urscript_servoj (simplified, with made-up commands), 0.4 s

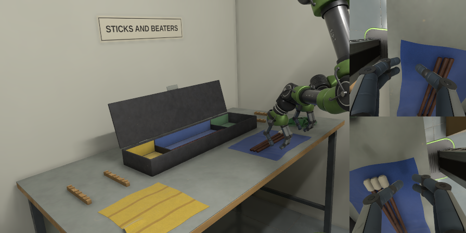R joints -36 -37 124 -33 -60 -124, 270 -148 857, 2 0 -100, -99 16 -2, 18, tips 0 -18 145, 12 17 147, -12 17 146. L joints -36 -38 125 -28 -56 -134, 263 139 858, 0 0 -100, 100 1 0, 31, tips 0 25 145, 12 -24 146, -12 -24 146. Torso joints 716. Base. Camera -282 1231 1295, 72 -66 -24, -69 -72 -8
right: servoj([-0.6299, -0.6495, 2.1634, -0.5721, -1.0416, -2.1727])
right: rq_move(219)
right: set_thumb([0.000, -0.018, 0.145])
right: set_index([0.012, 0.017, 0.147])
right: set_middle([-0.012, 0.017, 0.146])
left: servoj([-0.6318, -0.6585, 2.1747, -0.4802, -0.9831, -2.3437])
left: rq_move(192)
left: set_thumb([0.000, 0.025, 0.145])
left: set_index([0.012, -0.024, 0.146])
left: set_middle([-0.012, -0.024, 0.146])
set_torso([0.716])
set_base([0.000, 0.000, 0.0000])

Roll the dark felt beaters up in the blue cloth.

right: servoj([-0.6032, -0.6742, 2.1675, -0.4737, -0.9461, -2.3577])
right: rq_move(218)
left: servoj([-0.6534, -0.6585, 2.1668, -0.4885, -0.9812, -2.3281])
left: rq_move(190)
set_base([0.000, 0.000, -0.0001])
